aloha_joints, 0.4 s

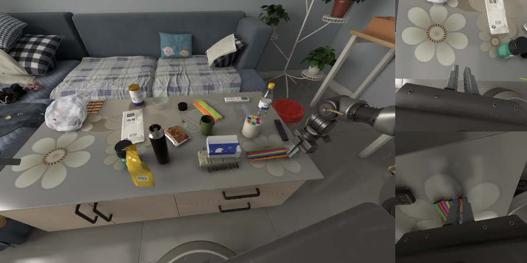R joints 76 73 -100 74 -64 14 11, 430 -598 471, 3 21 -98, -99 14 0, 8. L joints 112 70 -110 106 -60 -1 -74, 560 447 685, 47 -18 -87, -35 -94 0, 14. Torso joints 400. Base. Camera 128 -25 1097, 67 -21 -71, -30 -95 0
[1.952, 1.225, -1.915, 1.857, -1.044, -0.014, -1.286, 0.12, 1.326, 1.266, -1.746, 1.295, -1.119, 0.243, 0.194, 0.07, 0.400, 0.000, 0.000, 0.000]

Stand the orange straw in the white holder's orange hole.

[1.946, 1.227, -1.917, 1.858, -1.036, -0.018, -1.289, 0.12, 1.512, 1.189, -1.749, 1.264, -1.218, 0.131, -0.086, 0.08, 0.403, 0.000, 0.000, 0.000]
